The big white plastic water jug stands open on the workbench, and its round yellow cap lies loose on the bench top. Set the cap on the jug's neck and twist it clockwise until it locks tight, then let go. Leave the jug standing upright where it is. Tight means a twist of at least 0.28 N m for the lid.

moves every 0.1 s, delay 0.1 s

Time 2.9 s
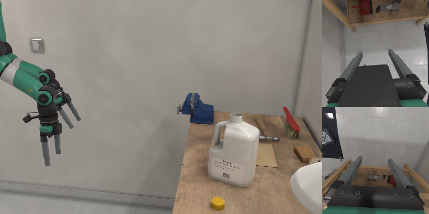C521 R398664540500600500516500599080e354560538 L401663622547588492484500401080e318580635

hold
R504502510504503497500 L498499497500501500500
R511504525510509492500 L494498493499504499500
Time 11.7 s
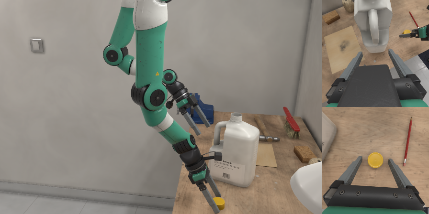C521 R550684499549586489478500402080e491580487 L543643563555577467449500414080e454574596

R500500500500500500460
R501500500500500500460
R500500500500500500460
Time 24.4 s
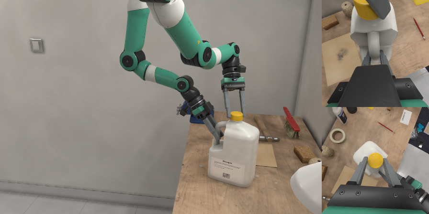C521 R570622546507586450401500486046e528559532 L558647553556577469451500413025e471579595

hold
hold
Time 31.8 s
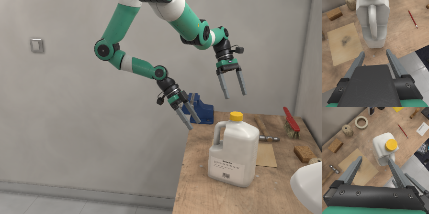C521 R574610569526586457415500448080e527544546 L535640567556576469452500413067e445569598

hold
hold
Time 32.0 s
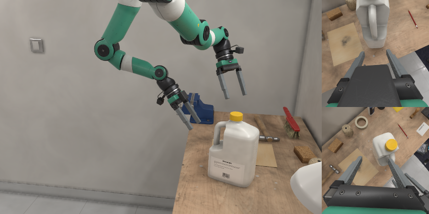C521 R574610569526586457415500448080e527544546 L535640567556576469452500413067e445569598

hold
hold
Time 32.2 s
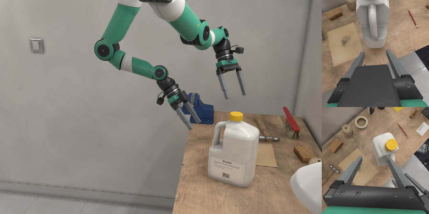C521 R574610569526586457415500448080e527544546 L535640567556577469452500413067e445569598

hold
hold
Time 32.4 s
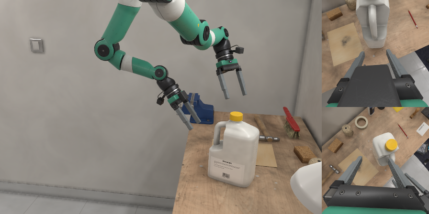C521 R574610569526586457415500448080e527544546 L535640567556577469452500413067e445569598

hold
hold
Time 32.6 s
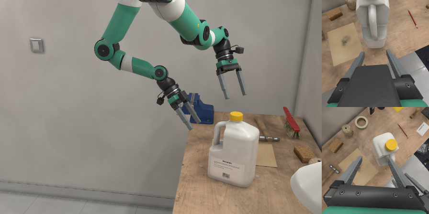C521 R574610569526586457415500448080e527544546 L535640567556577469452500413067e445569598

done
